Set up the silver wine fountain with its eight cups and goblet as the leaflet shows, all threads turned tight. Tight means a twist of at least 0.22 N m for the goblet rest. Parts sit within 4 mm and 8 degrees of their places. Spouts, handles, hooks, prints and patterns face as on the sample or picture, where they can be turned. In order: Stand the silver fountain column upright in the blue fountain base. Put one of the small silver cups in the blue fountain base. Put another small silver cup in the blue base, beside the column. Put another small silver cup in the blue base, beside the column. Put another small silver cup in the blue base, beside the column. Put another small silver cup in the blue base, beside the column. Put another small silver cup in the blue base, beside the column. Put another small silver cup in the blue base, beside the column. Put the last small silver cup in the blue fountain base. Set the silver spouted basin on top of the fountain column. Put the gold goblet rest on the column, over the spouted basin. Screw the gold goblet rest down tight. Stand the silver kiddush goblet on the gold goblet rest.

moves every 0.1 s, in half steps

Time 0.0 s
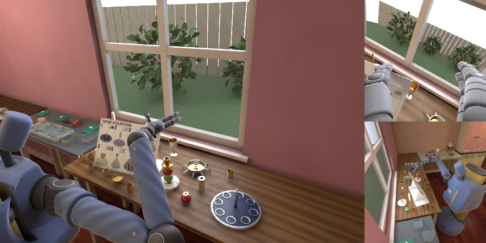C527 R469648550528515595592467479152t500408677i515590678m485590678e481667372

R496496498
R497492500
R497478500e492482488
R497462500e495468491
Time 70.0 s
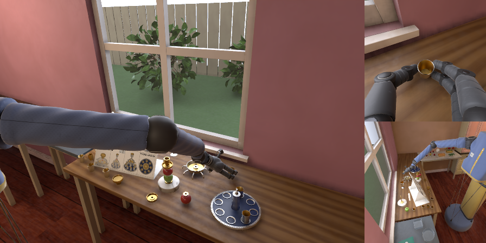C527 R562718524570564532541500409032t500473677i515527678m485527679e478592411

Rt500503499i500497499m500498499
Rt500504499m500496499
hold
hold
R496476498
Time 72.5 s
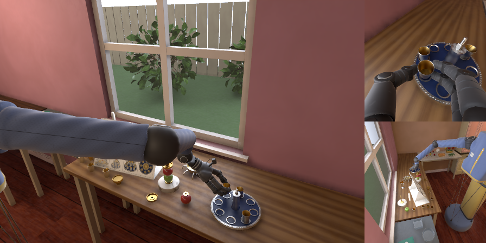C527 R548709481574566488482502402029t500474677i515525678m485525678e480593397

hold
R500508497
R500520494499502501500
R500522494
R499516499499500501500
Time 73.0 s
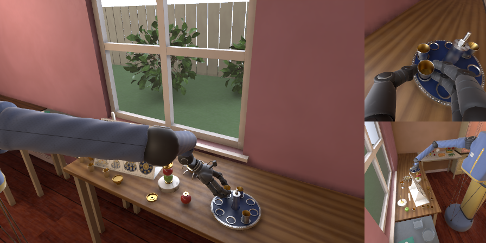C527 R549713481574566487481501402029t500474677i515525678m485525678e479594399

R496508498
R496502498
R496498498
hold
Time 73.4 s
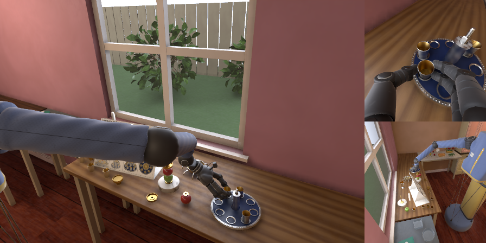C527 R549715481574566487482500402029t500474677i515525678m485525678e479595399

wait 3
Rm500499500
Rt500501500i500499500
Rt500499500i500501500m500501500
Rt500498500i500502500m500502500
Rt500496500i500504500m500504500
Rt500495500i500505500m500505500
Rt500494500i500505500m500505500
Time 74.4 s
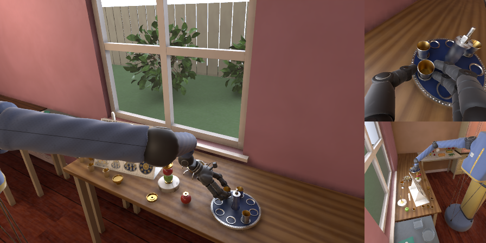C527 R549715481574566487482500402038t500469677i515530678m485530678e479595399

hold
Rm500502500
hold
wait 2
R492480500
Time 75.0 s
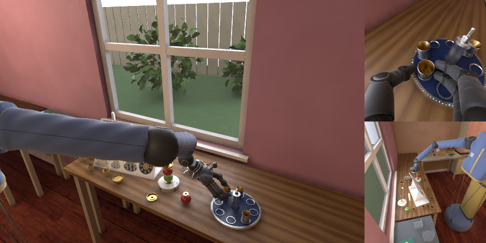C527 R549715481574566487482500402044t500466677i515532678m485532678e479595399

R484464501
R479450504
R472444508500500500500
R454432513500496503500
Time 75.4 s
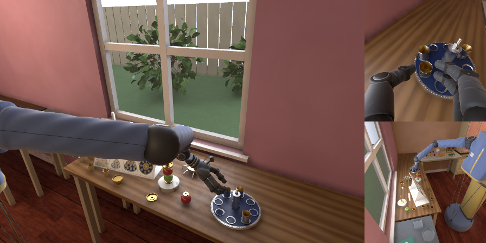C527 R544705482574567488483501402044t500466677i515532678m485532678e480592397

R434426518500492506500
R419426525500488508500
R411432532500486511500e506472494
R406436534500484511500e506472497
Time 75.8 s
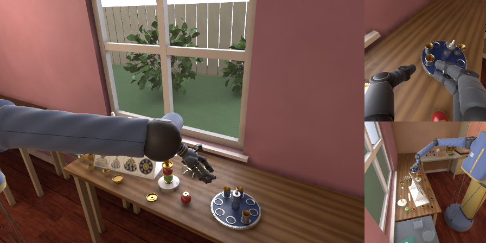C527 R527691487570571495492501400044t500466677i515532678m485532678e481586393

R404440536500484514500e504474502
R407444533500484514500
R413444533498484513500e503472511
R414444532498486513500e505450520
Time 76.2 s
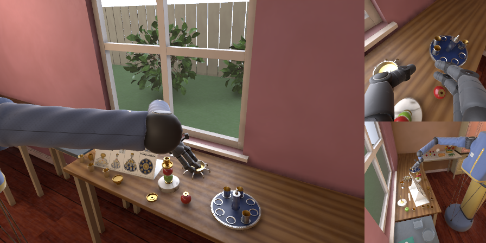C527 R509680495564577503505500400044t500466677i515532678m485532678e482580394

R413442533498486513500e505430528
R409444534498484513500e502424531
R403448534497484511500e500434538
R399454538495484513500
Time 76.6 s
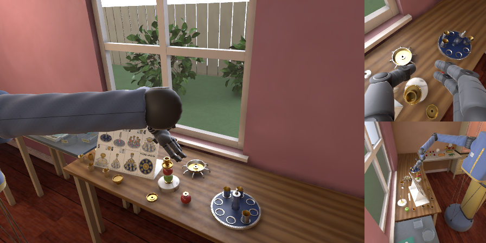C527 R490669502557582510516500401044t500466677i515532678m485532678e482566401

R394464542497484514500e491424558
R393478544497484514500e484398576
R388484548497484511500e477388586
R388494548495484510500e474424586
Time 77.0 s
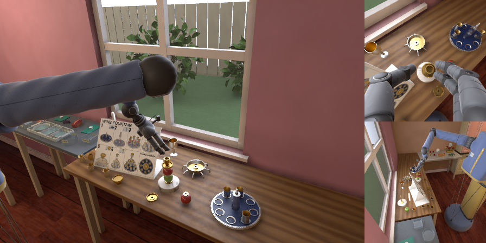C527 R468665511549586514528500404044t500466677i515532678m485532678e479548416

R391504545495484510500e475464579
R394512545497486511500e477490574
R394516545497488511500e468480585
R394518545497488508500e464480590
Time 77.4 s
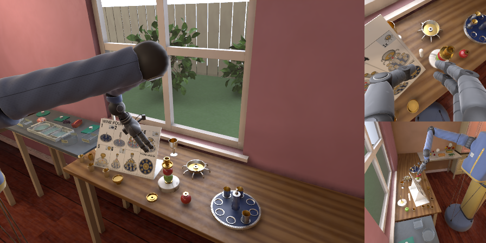C527 R446669521542589517537500407044t500466677i515532678m485532678e473541435

R393516547498486507500e465496583
R391520545498488507500e467514578
R393520544497488506500e462520582
R394520545497490506500e460518580
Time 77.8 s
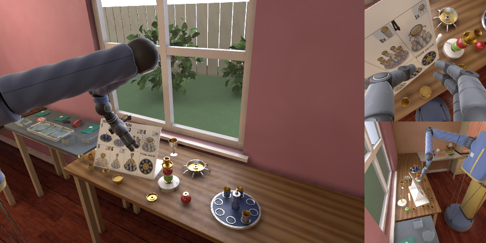C527 R424673531537591518545499411044t500466677i515532678m485532678e464540454

R394520545497490506500
R393520544497490506500
R390518544498490504500
R391520542500490503500e444520578
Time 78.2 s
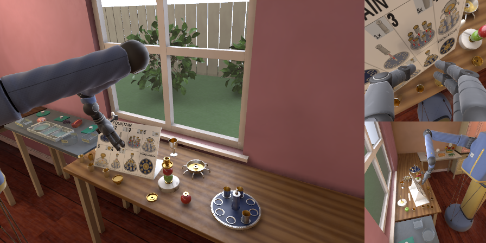C527 R402678541533593519551499414044t500466677i515532678m485532678e453545473

R391520542500492503500e437516579
R394518542500492503500e420488584
R396518541500492503500e420490579
R397516543500492503500e423506570
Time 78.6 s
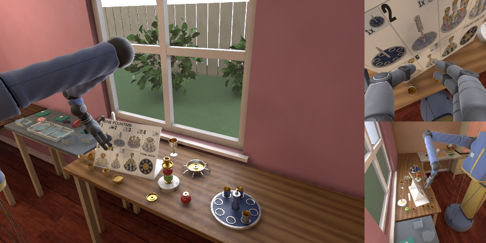C527 R380683550530593520556500417044t500466677i515532678m485532678e436544491

R394520540499492501500
R393518541499494501500
R391516542500494503500
R391520542501494501500
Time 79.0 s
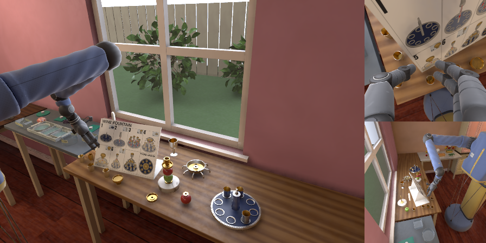C527 R361686558528594520559500419044t500466677i515532678m485532678e419549505

R393524541500492500500e412532556
R394532540500494500500e411536551
R401542538501494501500e420544543
R419552530501494501500
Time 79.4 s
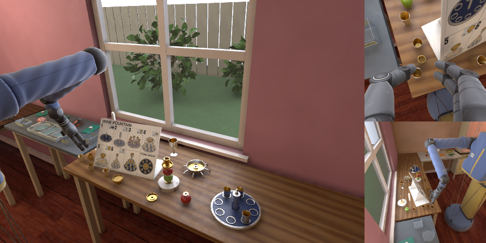C527 R337695567527594521563499422044t500466677i515532678m485532678e400556516

R444556520
R469550510
R487532504
R497516500
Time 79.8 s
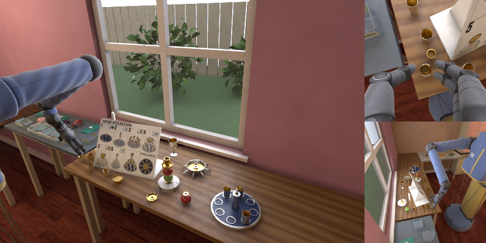C527 R331704570527594521563499423044t500466677i515532678m485532678e392565519

R500506497
hold
R499498499
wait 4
R499500499
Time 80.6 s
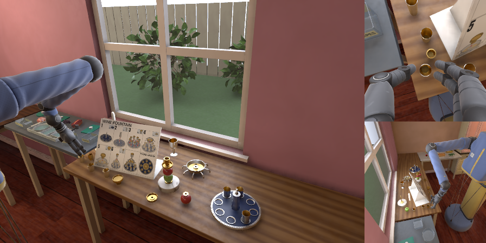C527 R332705569526594522564500423044t500466677i515532678m485532678e392566519

hold
R499500499
hold
hold
R494512494t500498500i500502500m500502500
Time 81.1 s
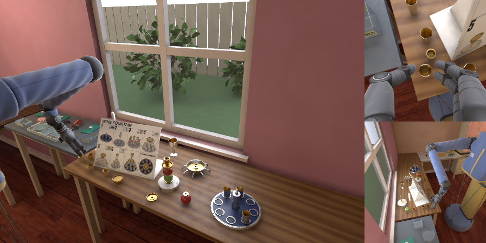C527 R332705569526594522564500423044t500466677i515532678m485532678e393566519

R493528490500498500500
R493540490m500502500
R496544496
R497536497
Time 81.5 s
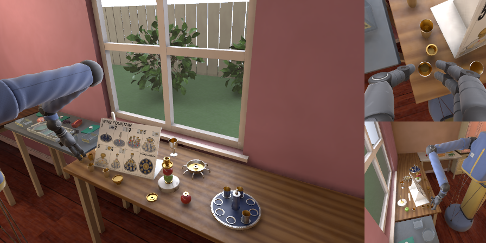C527 R331713568526594522564500423048t500464677i515534678m485534678e391572519

R500520500
R499508499
R497504497
hold
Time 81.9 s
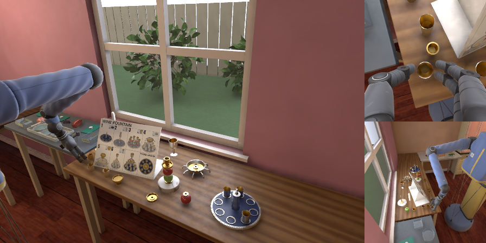C527 R331717568526594522564500423048t500464677i515534678m485534678e391574519

hold
hold
Rt500509500i500492500m500491500
Rt500512500i500488500m500488500
Rt500508500i500493500m500493500
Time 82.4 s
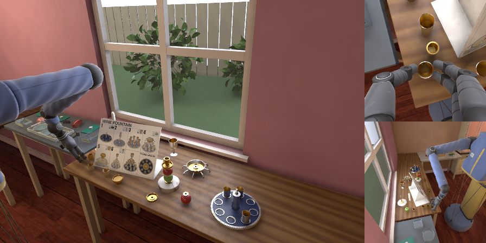C527 R331717568526594522564500423031t500473677i515526678m485526678e391574519

Rt500504499i500497499m500497499
Rt500503499i500498499m500498499
Rt500504499i500497499m500497499
hold
Ri500497500
hold
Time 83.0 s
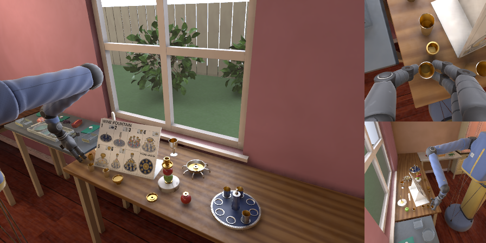C527 R331717568526594522564500423028t500474677i515526678m485525678e391574519

hold
R500478497
R504458496
R522440488500502500500
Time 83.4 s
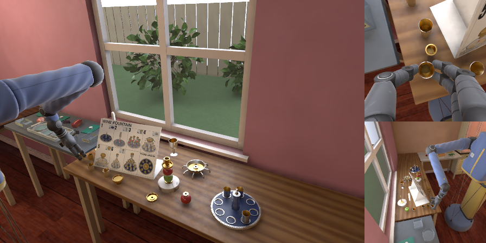C527 R332711567526594522564500423028t500474677i515525678m485525678e392571519

R540434476499504501500
R562432463499506501500
R579438455499506501500e582448461
R589448454499506501500e586452454
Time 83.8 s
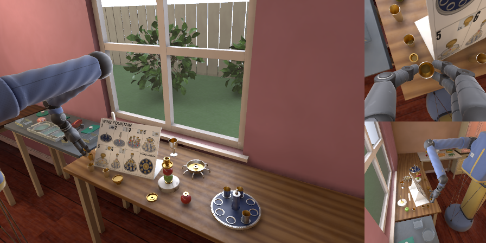C527 R346698560526594521561501421028t500474677i515525678m485525678e406560513

R593454453496508501500e592458446
R596462453496508501500e591468442
R599466456497508503500e592470435
R600470457497508503500e587470432
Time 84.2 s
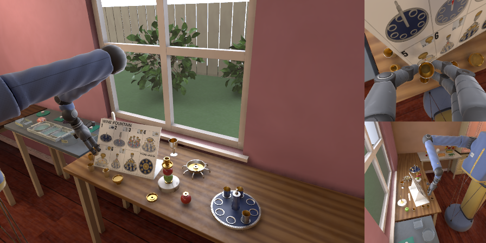C527 R367691550525595518557501418028t500474677i515525678m485525678e425552501

R601466462497508500500e585470427
R601468462497508500500e584478423
R601468462499508501500e580476419
R603468463499508501500e573472417
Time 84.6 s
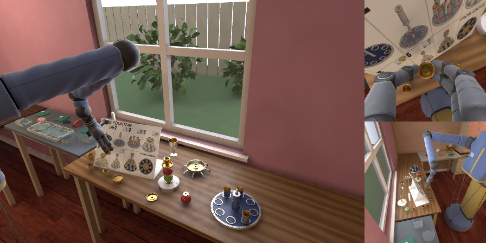C527 R389685542525596516552501415028t500474677i515525678m485525678e443545485

R600468463497508500500
R600464466499508501500
R601464464499508501500
R601462464497508500500
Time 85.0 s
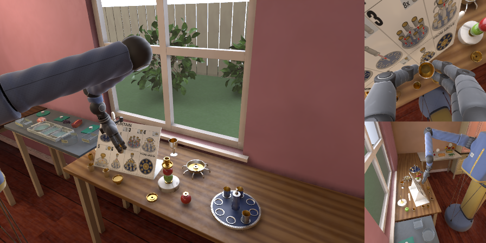C527 R411678535524596514547500412028t500474677i515525678m485525678e457540466

R599460462497508500500e549478412
R599460464499508499500e548476408
R597460463500508500500e544480406
R599462462500508500500e541486403
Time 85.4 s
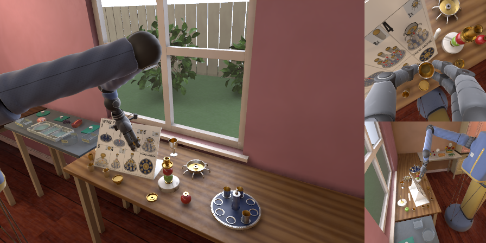C527 R432670527524596512543500409028t500474677i515525678m485525678e467535446

R601464462499510499500e536490408
R601468462499510499500e532494412
R600470463499508499500e528496416
R601474462500508497500e525502419
